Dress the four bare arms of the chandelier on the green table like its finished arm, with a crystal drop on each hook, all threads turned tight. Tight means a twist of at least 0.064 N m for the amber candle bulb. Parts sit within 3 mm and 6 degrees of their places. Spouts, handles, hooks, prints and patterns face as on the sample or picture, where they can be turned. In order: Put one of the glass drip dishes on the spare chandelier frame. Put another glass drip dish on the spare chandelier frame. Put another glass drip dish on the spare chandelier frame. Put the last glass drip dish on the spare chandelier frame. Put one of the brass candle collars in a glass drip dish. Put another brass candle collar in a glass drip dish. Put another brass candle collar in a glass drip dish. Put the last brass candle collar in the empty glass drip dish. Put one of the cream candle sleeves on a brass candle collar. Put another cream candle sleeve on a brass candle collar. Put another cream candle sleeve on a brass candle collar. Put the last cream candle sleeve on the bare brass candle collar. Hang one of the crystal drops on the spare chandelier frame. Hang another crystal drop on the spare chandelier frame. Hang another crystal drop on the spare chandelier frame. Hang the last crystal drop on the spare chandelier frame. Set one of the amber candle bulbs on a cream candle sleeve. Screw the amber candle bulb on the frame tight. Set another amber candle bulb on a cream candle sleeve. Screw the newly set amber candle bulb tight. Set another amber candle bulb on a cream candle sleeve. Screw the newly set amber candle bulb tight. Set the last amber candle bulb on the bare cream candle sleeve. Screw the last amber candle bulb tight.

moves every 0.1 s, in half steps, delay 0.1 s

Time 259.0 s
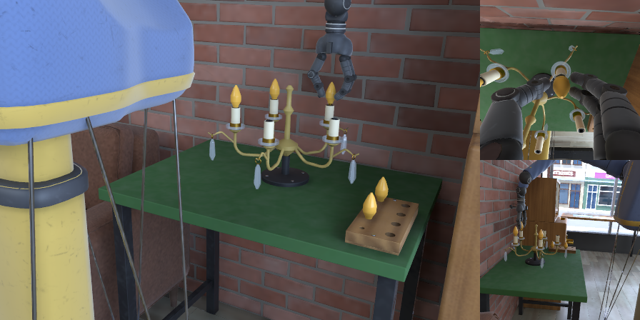C518 R575564623500600500591500458035t500471676i515528678m485528678e582408536

R498500497500464500500
hold
hold
hold
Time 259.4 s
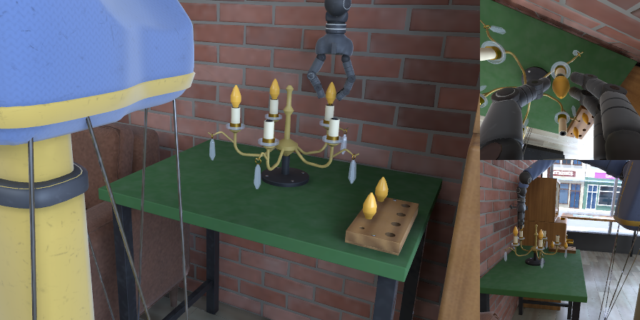C518 R575564623500600500598500479035t500471676i515528678m485528678e583409535

hold
hold
R497496499
R499496498
hold
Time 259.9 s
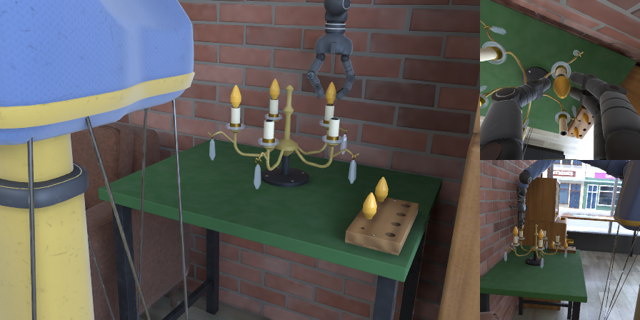C518 R575564623500600500598500479035t500471676i515528678m485528678e583409535

R497496499
hold
hold
R497498499500502500500t500504500i500496500m500496500e509520500
R497498499500506500500e514526497
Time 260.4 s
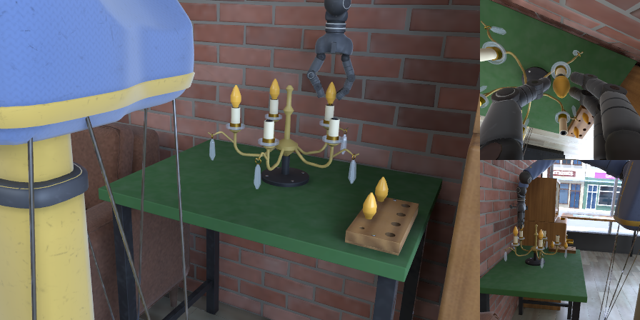C518 R575564623500600500598500479035t500471676i515528678m485528678e583409535

R497498499500512500500t500504500i500496500m500496500e514524497
R499496498500518500500t500504500i500496500m500496500
R497496499500534500500t500504500i500496500m500496500
R498498501500554500500t500499500i500496500m500496500
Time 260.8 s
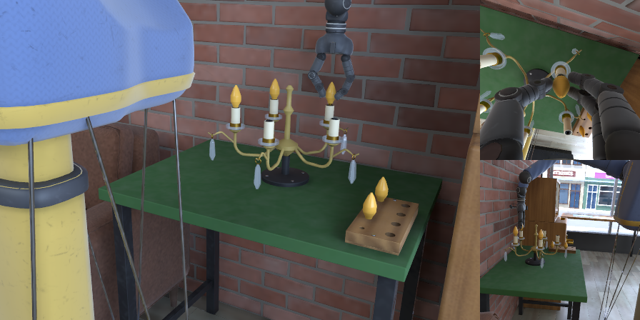C518 R575564623500600500595500468025t500476676i515523678m485524678e585412534

R500498500500578500500i500499500m500501500
R501498502500598500500t500503499i500499499m500498499
R500498500500606500500t500508498i500497499m500495498e523544492
R499498498499606498500t500510497i500495498m500493498
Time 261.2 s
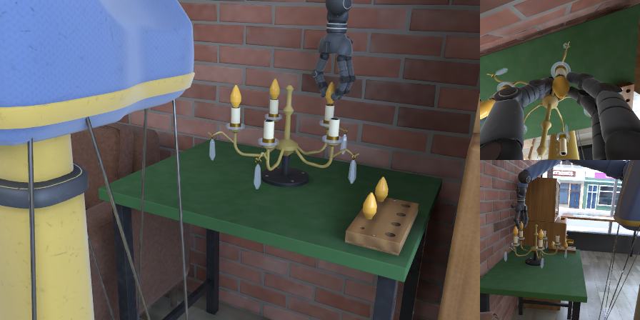C518 R576564623500600500560500420024t500476676i515521677m485524678e590418531

R499498498499606498500m500493498
R499498498500606500500m500493498
R500498496500606500500e519540489
R500496496500604500500
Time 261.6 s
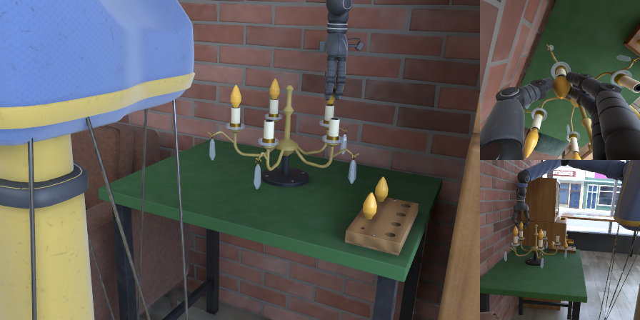C518 R576564623500600500486500401021t500478676i515520677m485523678e595427528

R498498497499602498500
R498496497499602498500
R497496495500602500500e512536493
R497498495500602500500
